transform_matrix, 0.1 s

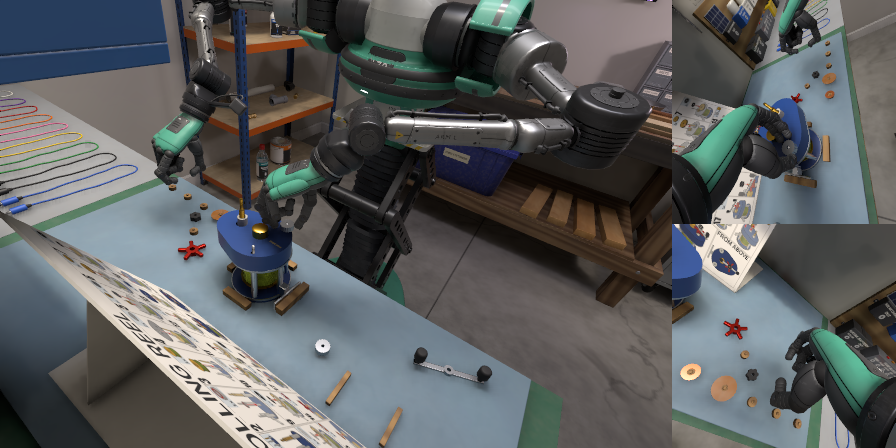R 483 -234 113, 0 0 -100, 100 -1 0, 18, tips 17 24 106, 17 70 108, 7 43 74, -10 41 66, -21 39 59. L 481 54 156, 0 -2 -100, -49 87 -2, 25, tips 16 -27 124, 24 -67 125, 7 -68 126, -10 -40 60, -22 -39 54. Base. Camera 857 358 525, -70 -38 -60, -56 82 12
right matrix: 0.007 1.000 0.002 0.483 1.000 -0.007 -0.004 -0.234 -0.004 0.002 -1.000 0.113; gripper: 0.018; thumb: 0.017 0.024 0.106; index: 0.017 0.070 0.108; middle: 0.007 0.043 0.074; ring: -0.010 0.041 0.066; little: -0.021 0.039 0.059
left matrix: -0.874 -0.486 0.000 0.481 -0.486 0.874 -0.017 0.054 0.008 -0.015 -1.000 0.156; gripper: 0.025; thumb: 0.016 -0.027 0.124; index: 0.024 -0.067 0.125; middle: 0.007 -0.068 0.126; ring: -0.010 -0.040 0.060; little: -0.022 -0.039 0.054
base: 0.000 0.000 0.000

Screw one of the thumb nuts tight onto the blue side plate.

right thumb: 0.017 0.023 0.106; middle: 0.007 0.043 0.073; little: -0.022 0.039 0.059
left matrix: -0.642 -0.767 0.014 0.481 -0.767 0.642 -0.012 0.053 0.000 -0.019 -1.000 0.155; thumb: 0.015 -0.027 0.125; middle: 0.007 -0.067 0.126; ring: -0.010 -0.039 0.063; little: -0.021 -0.039 0.058
